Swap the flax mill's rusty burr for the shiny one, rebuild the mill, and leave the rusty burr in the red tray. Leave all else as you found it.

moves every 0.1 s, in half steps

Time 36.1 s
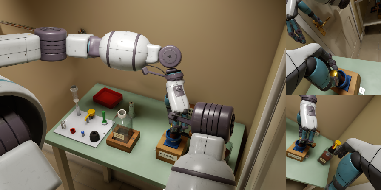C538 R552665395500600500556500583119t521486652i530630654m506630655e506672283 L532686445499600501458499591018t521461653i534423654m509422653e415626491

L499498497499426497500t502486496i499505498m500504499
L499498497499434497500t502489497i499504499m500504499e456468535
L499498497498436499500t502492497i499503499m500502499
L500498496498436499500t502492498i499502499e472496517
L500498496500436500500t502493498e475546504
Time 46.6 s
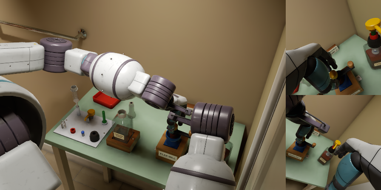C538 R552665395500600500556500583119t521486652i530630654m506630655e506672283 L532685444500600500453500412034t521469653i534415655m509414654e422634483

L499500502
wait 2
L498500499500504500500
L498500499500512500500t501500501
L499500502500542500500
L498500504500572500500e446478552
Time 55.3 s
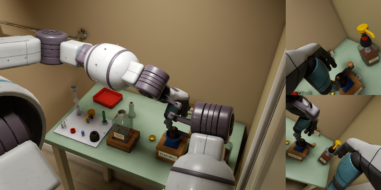C538 R552665395500600500556500583119t521486652i530630654m506630655e506672283 L532679444500600500435500424044t521474653i534410654m509410654e417630488

L500514500500498500500t500497500i500501500m500502500
L501528498t500498500i500499500m500501500
L501536498500498500500t501492499i499503500m500503499
L501536498t500499500i500501500m500501500
L499534497t500499500i500499500e497512496
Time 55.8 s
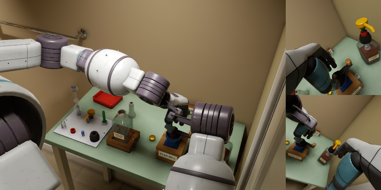C538 R552665395500600500556500583119t521486652i530630654m506630655e506672283 L532686444500600500436500423036t522469653i533412654m509412654e417634487

L498528499t500493499i500503500m500504500e498508499
L499514502t500501500i500501500m500501500e498504499
L500508500t500499500i500501500m500501500
Lt500505500i500500501m500499500
Lt500500501i500501500m500501500
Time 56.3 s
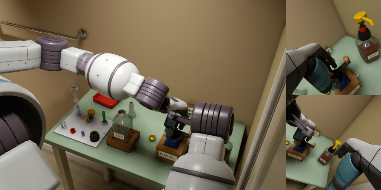C538 R552665395500600500556500583119t521486652i530630654m506630655e506672283 L532690444500600500436500423035t522468653i534412655m509414654e417635486

Lt500496500i500505500m500505500
Lt500492500i500508499m500508500
Lt500490500i500510500m500510500
Lt500497500i500504500m500498500
Lt500498499i500500499m500502499
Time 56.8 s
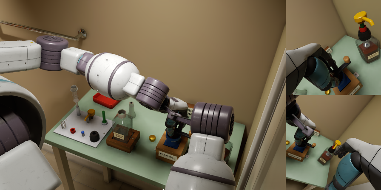C538 R552665395500600500556500583119t521486652i530630654m506630655e506672283 L532690444500600500436500423024t522464654i534420655m509419655e417635486

Lt501488496i499504498m500506497
Lt502483495i499507498m500510497
hold
Li499508498m499510497
hold
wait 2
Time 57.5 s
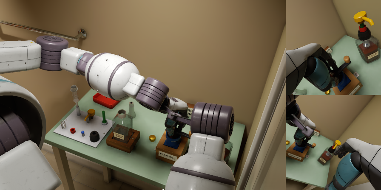C538 R552665395500600500556500583119t521486652i530630654m506630655e506672283 L532690444500600500436500423021t522462653i534420654m508421654e417635486

L500482500
L498462499
L492440498t502483495i499508498
L478436495t501484495e495470518
L448456487t501482494i499509497m500509496e477480526
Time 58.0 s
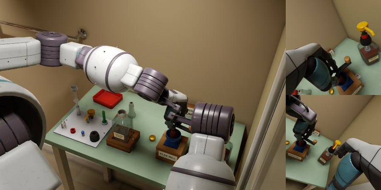C538 R552665395500600500556500583119t521486652i530630654m506630655e506672283 L530679443500600500436500423020t522461653i534420654m508421654e417630489

L418482480500500500500t501480494i498511497m500510496e458500530
L402498478t502478492i498512496m500511495e449512531
L402506478e451516527
L410522477e452522521
L420542479499502502500t501478493e455530516
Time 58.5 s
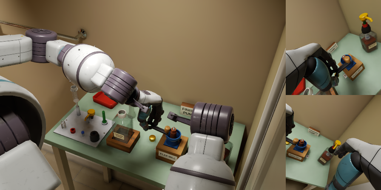C538 R552665395500600500556500583119t521486652i530630654m506630655e506672283 L506679438501600500436501423020t522460652i534420654m508421654e404633496

L442568484e462538506
L464590491e470546497
L484596496e478544490
L495598497e484544487
L499598497500502500500e485544485
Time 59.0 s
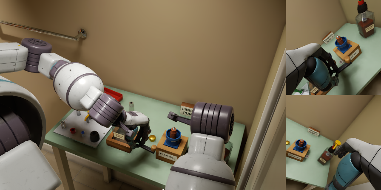C538 R552665395500600500556500583119t521486652i530630654m506630655e506672283 L497702435500600500436500423020t522461652i534421654m508421654e396644496

L500594500e488542484
L500576500e489534487
L498556499e492526489
L500538500e495516493
L498526499
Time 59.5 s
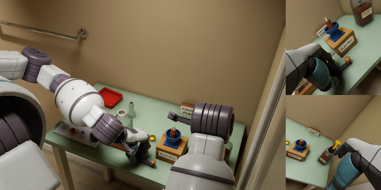C538 R552665395500600500556500583119t521486652i530630654m506630655e506672283 L497721435500600500435500424020t521461652i534421654m508421654e394652492

L498512499500500500500
L500504500
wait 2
Lt502483495i499508498m500508497
Lt501494498i500503499m500503499
Lt500501500i500499500m500499500
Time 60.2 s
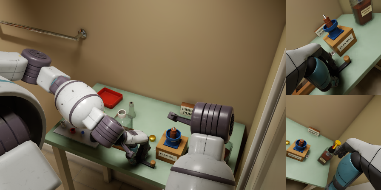C538 R552665395500600500556500583119t521486652i530630654m506630655e506672283 L497722435500600500435500424021t522462653i534420654m508421654e394653492

hold
Li500499500m500499500
L500500500t500500499i500499500m500499500
Lt500502500i500497500m500497500
Lt500507500i500494500m500494500
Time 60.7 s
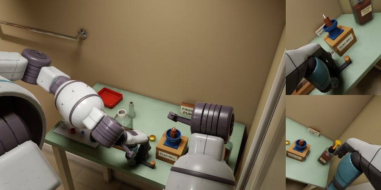C538 R552665395500600500556500583119t521486652i530630654m506630655e506672283 L497722435500600500435500424026t521464652i534417654m508418654e394653492

Lm500495500
Li500497501
L500496500t500503501
L500480500t500505500i500497500m500496500
L500460500t500502501i500499500m501498500
